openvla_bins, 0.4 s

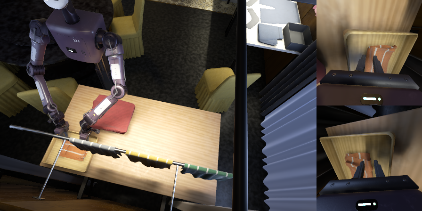R -722 245 1429, -6 80 60, 17 -58 80, 28. L -554 281 1418, -23 76 60, -17 58 -80, 22. Base. Camera 2265, 4 -45 -89

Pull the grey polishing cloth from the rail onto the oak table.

133 93 97 100 122 130 98 134 93 97 100 122 129 97 128 128 128
